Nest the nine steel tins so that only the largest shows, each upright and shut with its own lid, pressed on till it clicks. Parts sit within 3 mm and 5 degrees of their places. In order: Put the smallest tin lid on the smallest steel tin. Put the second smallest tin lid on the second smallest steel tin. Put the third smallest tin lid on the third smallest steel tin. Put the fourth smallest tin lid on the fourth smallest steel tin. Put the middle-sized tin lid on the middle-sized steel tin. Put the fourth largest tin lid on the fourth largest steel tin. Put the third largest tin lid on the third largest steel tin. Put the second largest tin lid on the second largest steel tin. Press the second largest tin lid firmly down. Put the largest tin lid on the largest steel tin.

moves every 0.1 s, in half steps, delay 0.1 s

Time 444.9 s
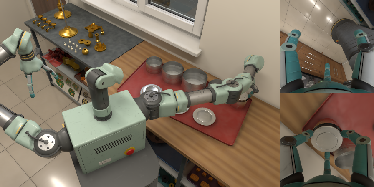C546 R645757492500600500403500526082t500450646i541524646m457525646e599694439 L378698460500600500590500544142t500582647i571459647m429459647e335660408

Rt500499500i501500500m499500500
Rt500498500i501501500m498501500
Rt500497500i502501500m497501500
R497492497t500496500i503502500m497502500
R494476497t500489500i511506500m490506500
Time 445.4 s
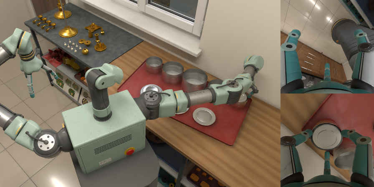C546 R644757492500600500403500526088t500447646i544525646m454526646e599694438 L378698460500600500590500544142t500582647i571459647m429459647e335660408

R483456497t500488500i513507500m490506500
R453446495i510506500m492505500
R420446494t500496500
R393460492e509494437
R379476491
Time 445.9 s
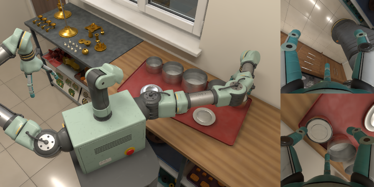C546 R632747492501600500403501526113t500435646i556532647m444532647e600690429 L378698460500600500590500544142t500582647i571459647m429459647e335660408

R373490494
R370498494
R369500492
R369502492e502520490
R369502492
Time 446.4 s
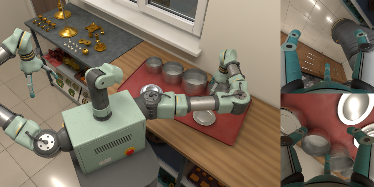C546 R603747491501600500403501526113t500435646i556532647m444532647e601692420 L378698460500600500590500544142t500582647i571459647m429459647e335659408

R370500494
R370500494
R371500492e498516535
R371504492e497520544
R373512494e496520554
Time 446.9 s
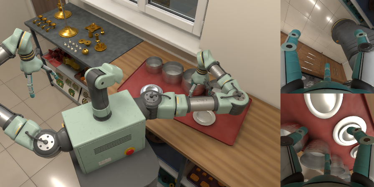C546 R574748490501600500403501526113t500435646i556532647m444532647e601696425 L378698460500600500590500544142t500582647i571459647m429459647e335660408

R380528493e493522559
R394544493
R428552494
R459552495
R485534495
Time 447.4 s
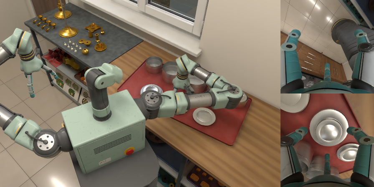C546 R554757489501600500403501526113t500435646i556532647m444532647e599700436 L378698460500600500590500544142t500582647i571459647m429459647e335659408

hold
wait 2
R499496499
hold
hold
R501510499e498488504
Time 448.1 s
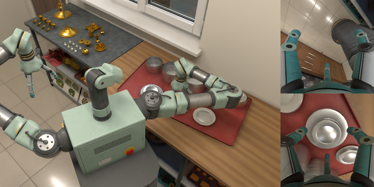C546 R553759489500600500403500526113t500435646i556532647m444532647e599700436 L378698460500600500590500544142t500582647i571459647m429459647e335659408

R503524500
R503534500
R500536500
R499530499
R499524499
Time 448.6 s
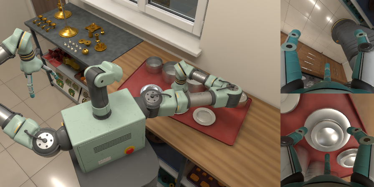C546 R553766489500600500403500526113t500435646i556532647m444532647e599699437 L378698460500600500590500543142t500582647i571459647m429459647e334659408

R500514497
hold
hold
hold
Rt500509500i496498500m504498500
hold
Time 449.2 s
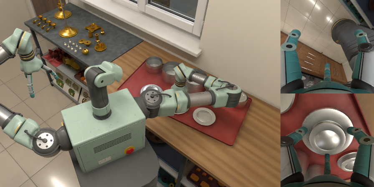C546 R553769489500600500403500526113t500435646i556532647m444532647e599699437 L378698460500600500590500544142t500582647i571459647m429459647e334659408

Ri496497500m504498500
Rt500501500i496497500m504497500
Ri496497500m504497500
Ri499500500m504497500
Rt500502500m500501500
Rt500503500i500501500m500501500
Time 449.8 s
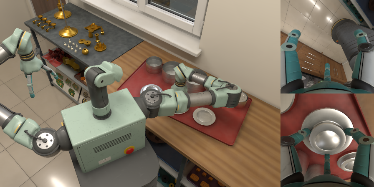C546 R553769489500600500403500526101t500442646i552529647m449528646e599699437 L378698460500600500590500544142t500582647i571459647m429459647e334659408

Rt500499500i499500500m501500500
Rt500508501i486492500m515491500
Rt500519499i473484497m528484496
Rt500528496i464479492m536479492
R500490497m535481492
R500476497
R504454499i465481493
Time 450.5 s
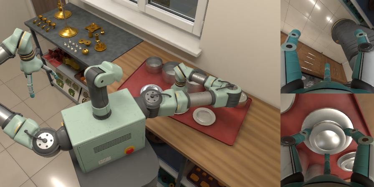C546 R553767489500600500403500526096t500445647i549528646m451527647e599699437 L378698460500600500590500544142t500582647i571459647m429459647e334659408

R511428497500502500500
R531412498e503492480
R555410500
R582424502
R602446503
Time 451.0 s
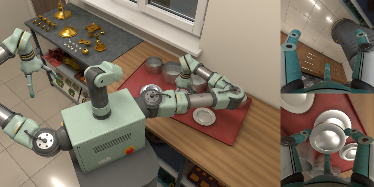C546 R562750490500600500404500527096t500445647i549529647m451527647e600696430 L378698460500600500590500544142t500582647i571459647m429459647e334659408

R614468504
R620484505e502488465
R622492503
R622496503
R622498503
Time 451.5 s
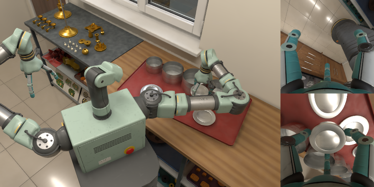C546 R589747491499600500404499527096t500445647i549529647m451527647e601693422 L378698460500600500590500544142t500582647i571459647m429459647e334659408

R620496505
R620496505e500490511
R620496505e499494523
R620498505
R622498503
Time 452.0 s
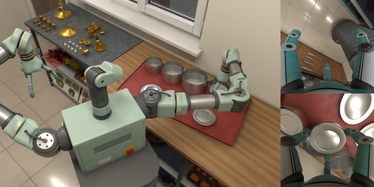C546 R617747493499600500404499527096t500445647i549529647m451527647e601690424 L378698460500600500590500544142t500582647i571459647m429459647e334659408

R619500503
R616504503
R600510504
R576516502
R545514501
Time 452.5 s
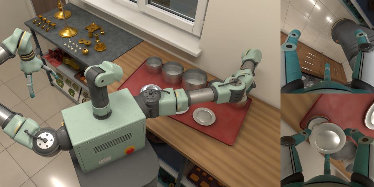C546 R640748493499600500404499527096t500445647i549529647m451527647e599688435 L378698460500600500590500544142t500582647i571459647m429459647e334659408

R520506501
Ri466479493m535481492
hold
hold
hold
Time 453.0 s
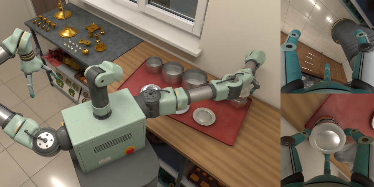C546 R644750494500600500404500527096t500445647i549528646m452528647e598689440 L378698460500600500590500544142t500582647i571459647m429459647e334659408

R500498497
hold
R502504493
R502510490
R503514489e501516499
R502514493
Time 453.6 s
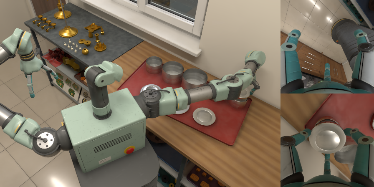C546 R645752493500600500404500527096t500445647i549528646m452528647e599690440 L378698460500600500590500544142t500582647i571459647m429459647e334659408

R502514496
R500514497
R497516497
R497516497
R497516497
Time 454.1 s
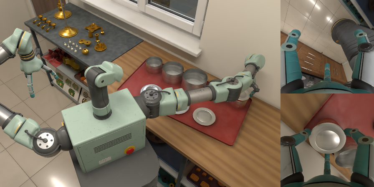C546 R645756493500600500404500527096t500445647i549528646m452528647e599693440 L378698460500600500590500544142t500582647i571459647m429459647e334659408

R500514497
R500514497
R499514499
R497516497i465481493
R500518497
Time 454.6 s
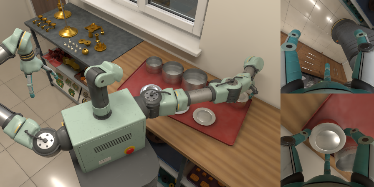C546 R645760493500600500404500527096t500445646i550528646m452528646e598694440 L378698460500600500590500544142t500582647i571459647m429459647e334659408

R500518497
hold
hold
R501506499
R501498499
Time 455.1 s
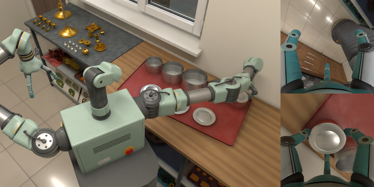C546 R645760492500600500404500527096t500444646i549528646m452527646e598694441 L378698459500600500590500544142t500582647i571459647m429459647e334659408

R501484499
R500464497
R499432496
R497402494
R493378496501498499500
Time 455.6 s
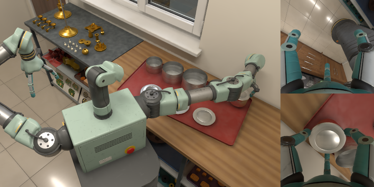C546 R646751493500600500404500527096t500444646i550528647m452527646e599689439 L379698460500600500590500544142t500582647i571459647m429459647e334659408

R487376501e495454513
R471394513500496500500e494462511
R454424527
R428456546501496501500
R409480556500494500500
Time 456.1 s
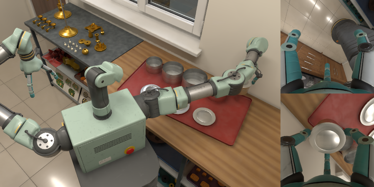C546 R638730497500600500403500525096t500444646i550528647m452527646e598681440 L378698460500600500590500544142t500582647i571459647m429459647e334659408

R394492562500492500500
R392496564500494500500
R392498564501494501500
R392498564501494501500
R392496564501494501500e486520555
